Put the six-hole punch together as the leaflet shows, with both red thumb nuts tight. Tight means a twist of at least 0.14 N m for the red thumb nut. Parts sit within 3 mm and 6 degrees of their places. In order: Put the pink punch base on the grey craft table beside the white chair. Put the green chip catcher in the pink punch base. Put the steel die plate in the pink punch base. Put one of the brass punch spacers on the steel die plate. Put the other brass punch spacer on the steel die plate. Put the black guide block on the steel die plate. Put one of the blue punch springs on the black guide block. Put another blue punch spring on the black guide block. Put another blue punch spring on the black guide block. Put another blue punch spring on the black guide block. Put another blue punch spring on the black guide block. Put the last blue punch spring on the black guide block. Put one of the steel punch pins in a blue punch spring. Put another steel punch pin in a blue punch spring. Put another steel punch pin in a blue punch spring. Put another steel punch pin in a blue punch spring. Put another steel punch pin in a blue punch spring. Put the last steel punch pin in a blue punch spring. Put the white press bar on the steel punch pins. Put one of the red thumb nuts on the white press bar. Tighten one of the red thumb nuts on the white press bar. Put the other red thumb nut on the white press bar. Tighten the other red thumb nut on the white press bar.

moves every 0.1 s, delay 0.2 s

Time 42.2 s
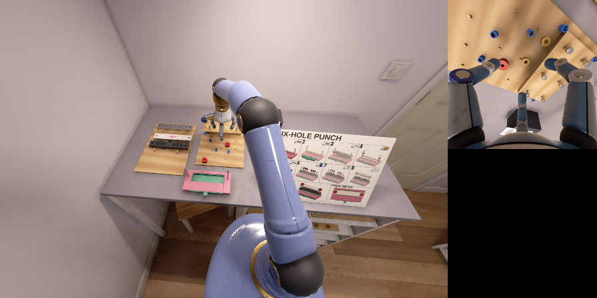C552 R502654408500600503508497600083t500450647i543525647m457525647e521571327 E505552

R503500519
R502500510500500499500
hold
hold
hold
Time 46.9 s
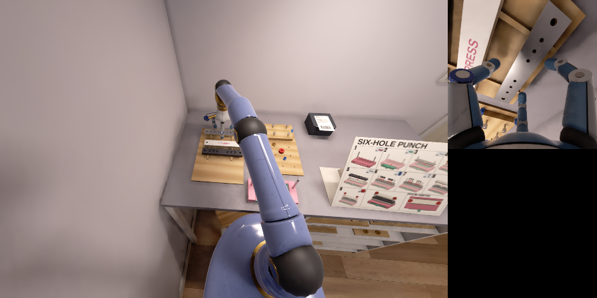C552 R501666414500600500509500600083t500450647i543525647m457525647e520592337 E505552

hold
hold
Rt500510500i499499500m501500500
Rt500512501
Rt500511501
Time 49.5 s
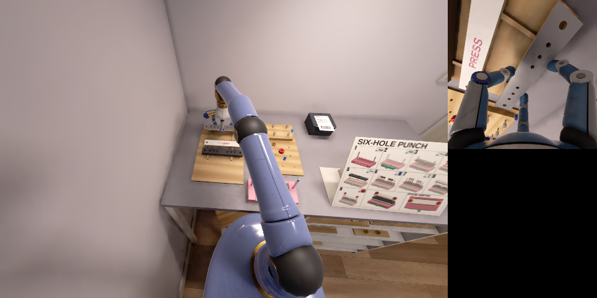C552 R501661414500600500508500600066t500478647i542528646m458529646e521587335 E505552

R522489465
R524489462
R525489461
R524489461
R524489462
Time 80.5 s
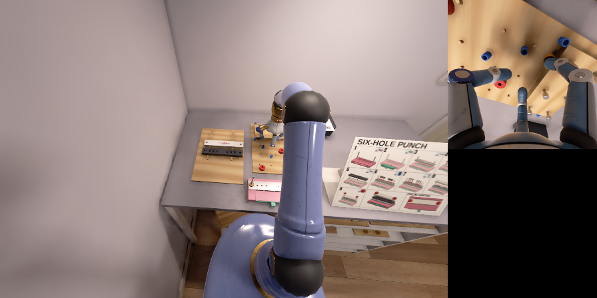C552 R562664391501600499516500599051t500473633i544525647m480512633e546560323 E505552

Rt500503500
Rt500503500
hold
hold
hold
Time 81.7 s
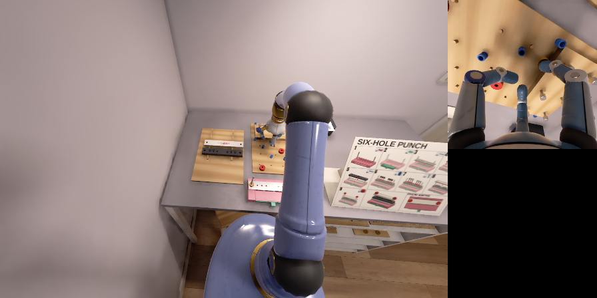C552 R562664391501600500516500599029t500484630i533519646m488507629e546560323 E505552

R499490503501498500500m500500501
R497481508504496500500t500495504i502501500m494503506
R490483520509492500500t500481514i508505501m483510512
R483490532514488500500t500471515i512507501m472516515
R482496535514488500500t500473510i511506501
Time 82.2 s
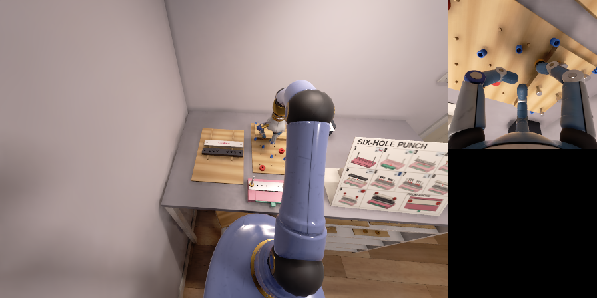C552 R561659394501600505512495599032t500481633i532518646m485508633e546558321 E505552

R484498531512490500500i508505500m484510505
R488498524510492500500t500494501i505503500
R492499516507495500500m496502501
R496500508504497500500t500499500
hold
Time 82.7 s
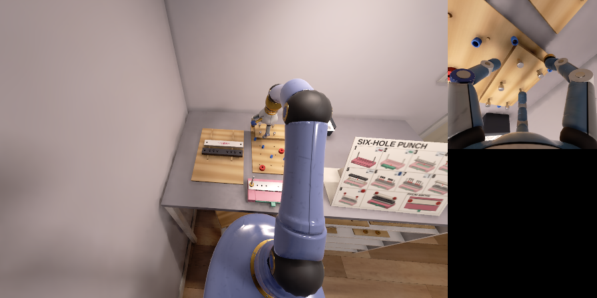C552 R553657411498597525493475597084t500451647i545526647m458525646e546560323 E505552

hold
Ri499500500
R500499499
R497494495499500499500i499499500
R493489488497500498500i499499500
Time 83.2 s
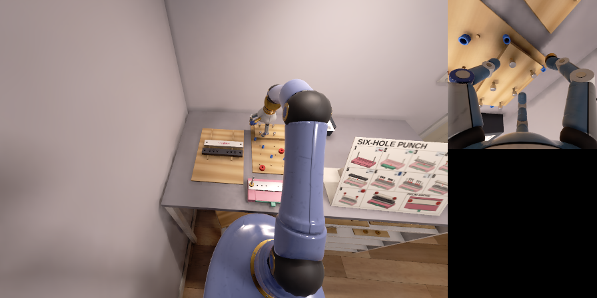C552 R552657412498596527492473596086t500450647i545526647m456525647e546560323 E505552

R486492477495501497500i498499500
R481497468494501496500
R479500464493500496500
R478501462493500496500
R478501462493501496500
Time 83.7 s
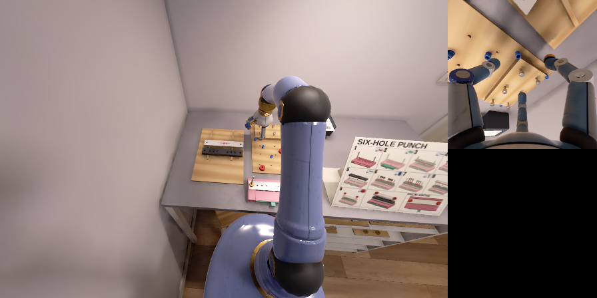C552 R545654399503598519491481598084t500450647i543525647m456525647e539553316 E505552

R478501462493500496500
R478501462493500495500
R478501462493500495500
R478500463493501496500i499499499
R478501463492501496500
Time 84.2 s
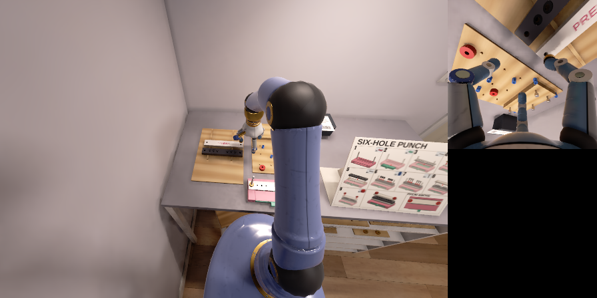C552 R533655378511599508490493599084t500450647i543525647m456525647e530546307 E505552

R478501462492500496500
R477501463493500496500
R478501463493500496500i501500500
R478502463493501496500
R482505469494501496500i501501501
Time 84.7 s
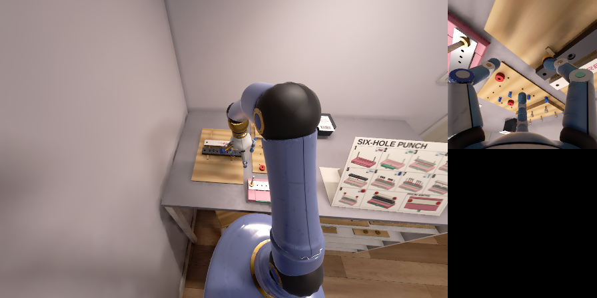C552 R521655358519598496491505599083t500450647i542524646m456525647e523542299 E505552

R487509478495501496500
R493513488
R498514496498501500500
R500509500
hold
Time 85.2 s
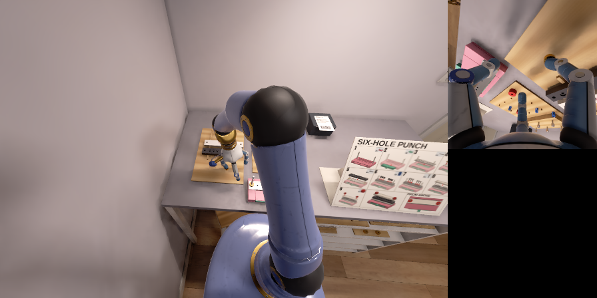C552 R515660348523597489493513599084t500450647i544525647m456525647e519543299 E505552

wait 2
R500500500
R500502500
R500504499
R500504500
R500504500
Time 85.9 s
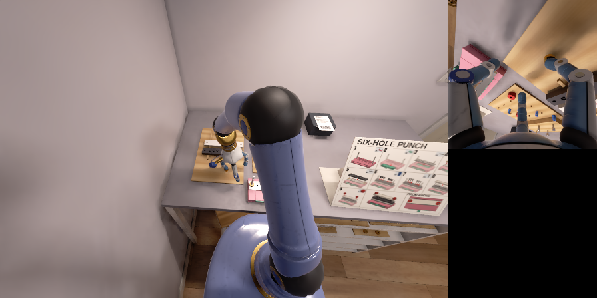C552 R515662348523597489493513599084t500450647i544525647m456525647e518544300 E505552

R500504500
R500504500
R500503500
R500504500
R501504499
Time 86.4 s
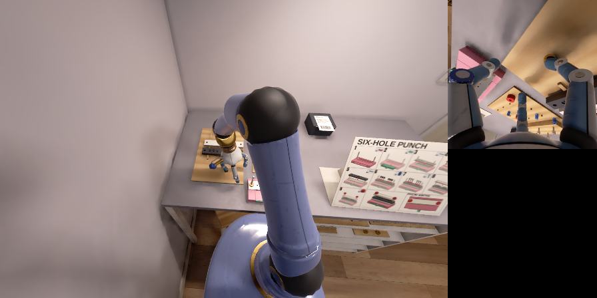C552 R515664348523597489493513599084t500450647i544525647m456525647e518545301 E505552

R500500500
R500499500
hold
hold
Ri500499500
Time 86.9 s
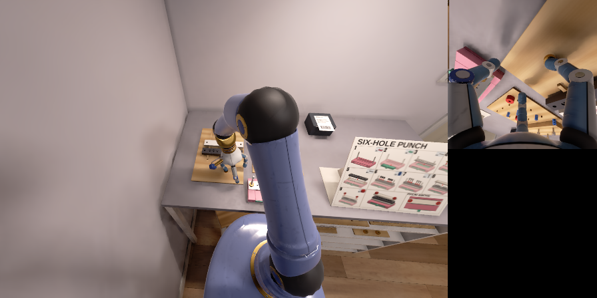C552 R515665348523597489493513599084t500450647i543525647m456525647e518545301 E505552

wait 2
R501500499500500499500
R500501499
R500502500
R500503500i499500500
R501504500501500502500
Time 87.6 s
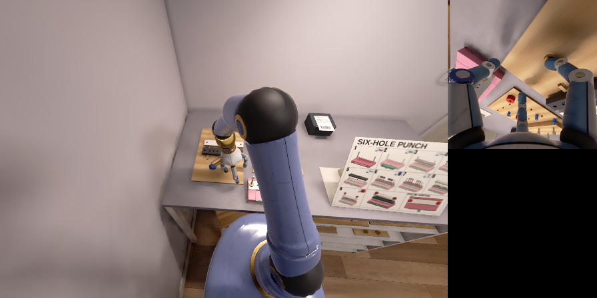C552 R515665348523597489493513599084t500450647i543524646m456525647e517545302 E505552

R502504499502500504500
R503505499503500506500i501501500
R503506499503500507500
R503506499503500508500
R502506499504500508500i501501501
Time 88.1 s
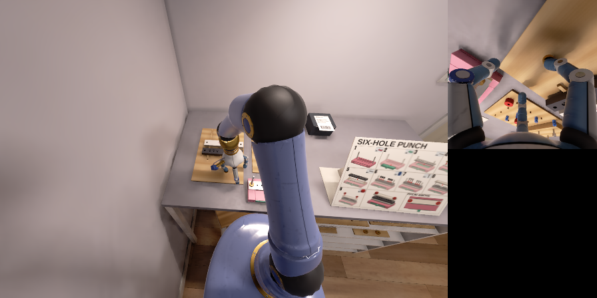C552 R515667348513599494492507599083t500450647i542524645m456525647e521543300 E505552

R502505499504500508500
R502505499503500507500i501502502
R502505500503500506500
R501504500502500505500
R501503500501500502500i502502501
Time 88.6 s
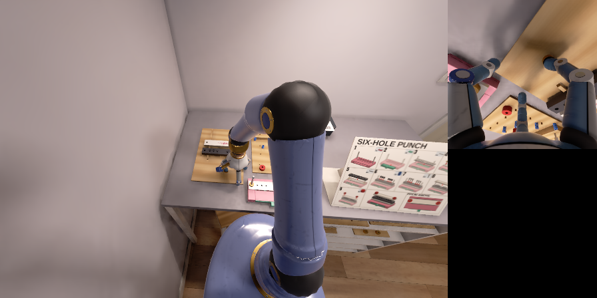C552 R516668348499600501491499600083t500450647i543524647m456525647e528541299 E505552

hold
hold
R500501501496500497500i502503501
R500500501493500494500
R499499501489500493500
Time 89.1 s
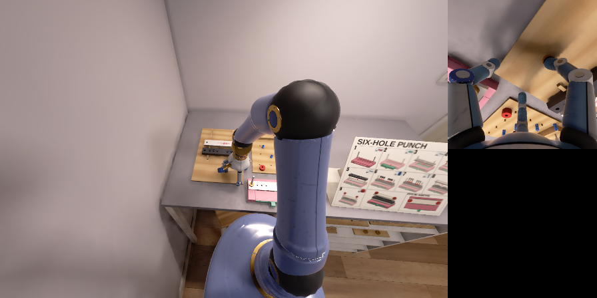C552 R516668348498600500491500600084t500450647i544525647m456525647e529541300 E505552

R499499502487500493500
R499500504485499493500
R499500504484498492500
R499501504483498492500
R499502504483497493500
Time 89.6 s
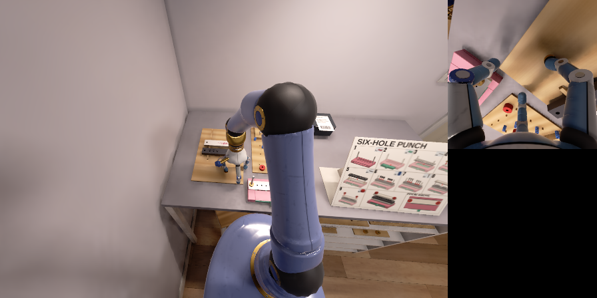C552 R516666348509597478491522597084t500450647i543526647m456525647e524547307 E505552

R499503503483497494500i502500501
R499504502484497494500
R500505501487497495500
R501506500491498496500i503500501
R501507497494499497500
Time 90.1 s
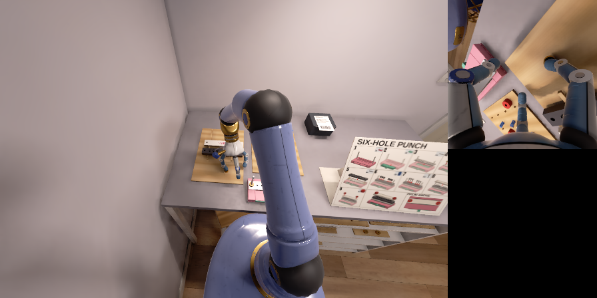C552 R516664351516588456489546588083t500450647i542525646m456525647e522557317 E505552

R501507496i504501501
hold
hold
R501501496i504501502
R501496496
R500496497i504499502
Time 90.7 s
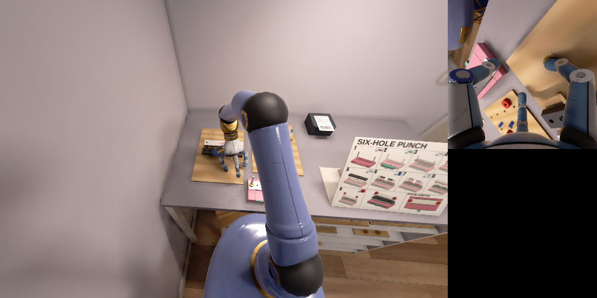C552 R516664351516587453489549587084t500450647i542525646m456525647e522558319 E505552

hold
hold
Ri499499500
R500499499i498499500
R501495498503500498500i498499499
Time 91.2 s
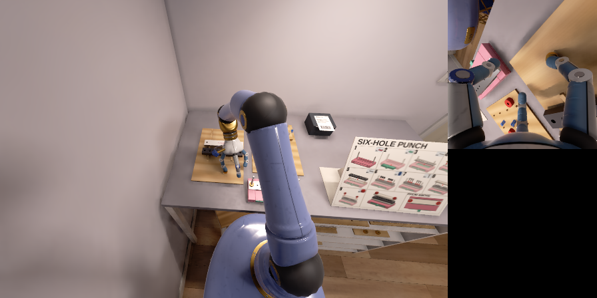C552 R516662350519585452489551586086t500450647i547526648m456525647e521559319 E505552

R502492497507500496500i498499499
R502491494511499493500i498500499
R503492492513499491500i498500499
R503493492514500491500
R504494492514500491500
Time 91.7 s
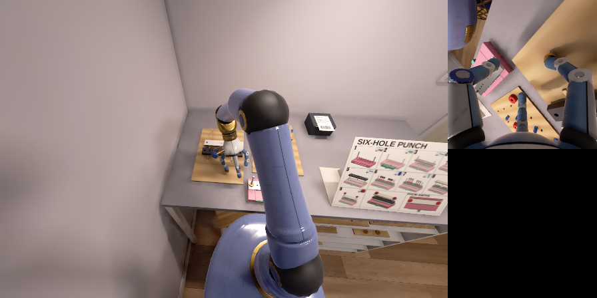C552 R517660348526589462492541591084t500450647i544525647m456525647e518551310 E505552

R503495493512499492500
R502496494509499494500
R501498497505500497500i500501500
R501499500
hold
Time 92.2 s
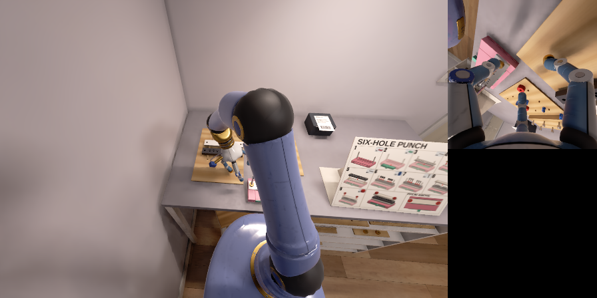C552 R519657345538591482496521598084t500450647i543525646m456525647e516545301 E505552

hold
Ri501500500
Ri505503500
Ri505503500
Ri505503500
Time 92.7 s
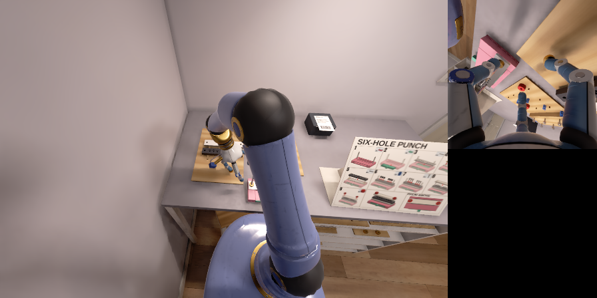C552 R519657345538591482496521598086t500450647i545527646m456525647e516545301 E505552

Ri505503500
Ri505504500
Ri505504500
Ri505503499
Ri506503499
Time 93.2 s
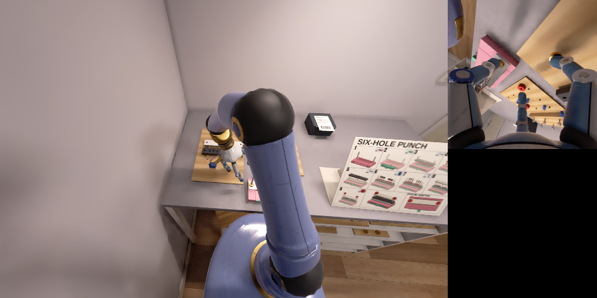C552 R519657345538591482496521598092t500450647i553532647m456525647e516545301 E505552

Ri505502499
Ri503500500
Ri501499501
Ri499498502
hold
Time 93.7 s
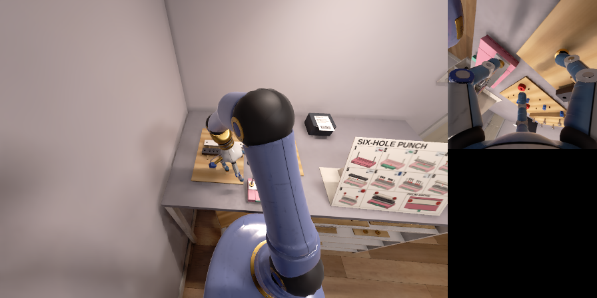C552 R519657345538591482496521598096t500450647i558534646m456525647e516545301 E505552

Ri498500502
Ri499502501
Ri501504500
Ri504506499
Ri505505499
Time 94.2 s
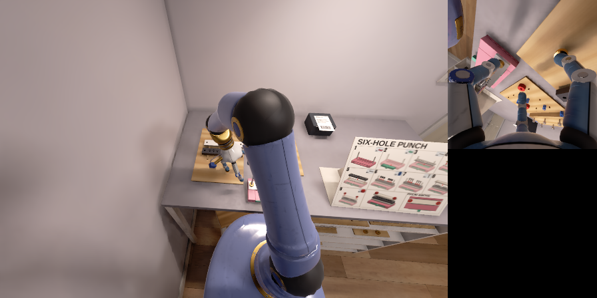C552 R519657345538591482496521598095t500450647i557535648m456525647e516545301 E505552

R499501500i506503499
R498504501i507500498
R496505502i508499498
R496505502i507499499
R497504501i502500500
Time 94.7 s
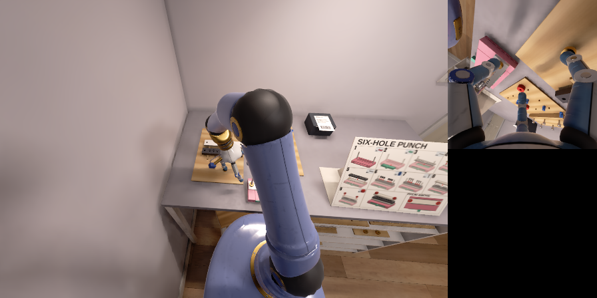C552 R518658346538591482496521598102t500450647i566538646m456525647e515546302 E505552

hold
hold
hold
hold
R506500499
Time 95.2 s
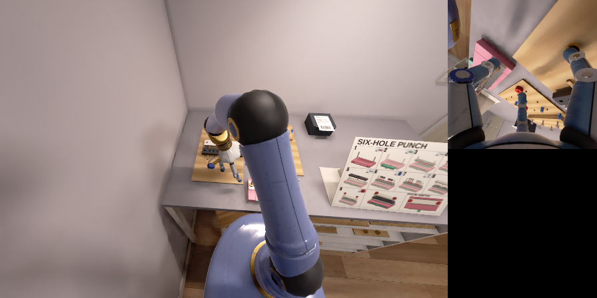C552 R517659346538591482496521598104t500450647i569539646m456525647e514547302 E505552

R511501498
R509502498
R504503499501500501500
R502504499502500503500
R503506499503500505500
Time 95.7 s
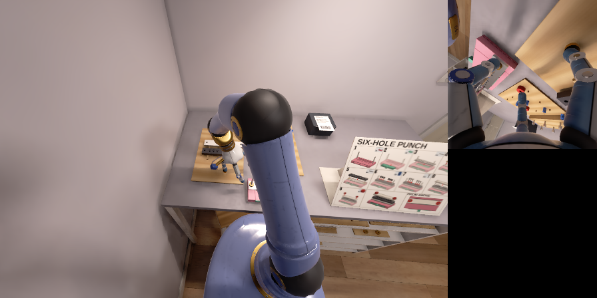C552 R520660345537591483496520598103t500450647i569538646m456525647e516546302 E505552

R503507499503500507500
R503507499503500507500
R502505499502500504500
Ri500501500
hold
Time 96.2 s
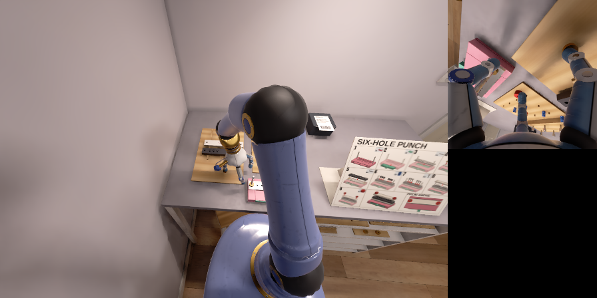C552 R521663345526596488494514599103t500450647i569538646m456525647e520543300 E505552

hold
R501503500501500502500
R502504499502500504500
R503505499502500505500
R502505500502500505500
R502505499503500506500
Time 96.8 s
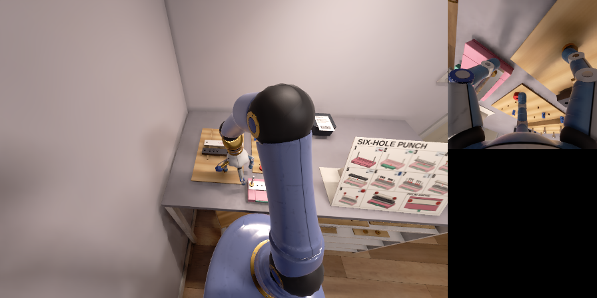C552 R521664345522597491493511599103t500450647i569538646m456525647e523542299 E505552

R502505499503500505500
R501504500501500503500
hold
R500501500
hold
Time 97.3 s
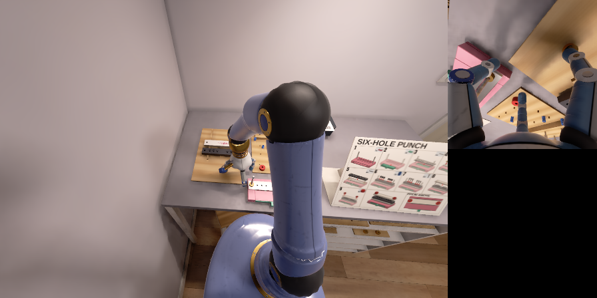C552 R522666345513599494492507599103t500450647i569538646m456525647e526541298 E505552

R500501500
R500503500501500501500
R501505500502500503500
R502506500502500504500i501500500
R501506500502500505500
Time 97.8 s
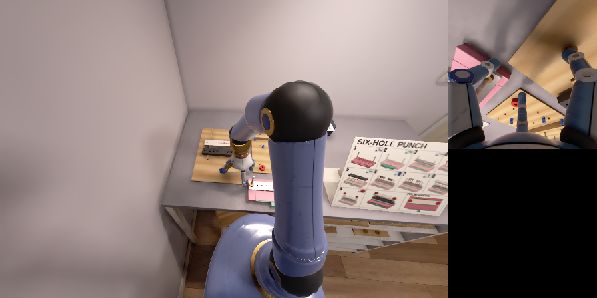C552 R522666345510599496492504600103t500450647i568538646m456525647e527541298 E505552

R501506499502500504500i500501500
R501505500501500503500
hold
R500502500500500500500
hold
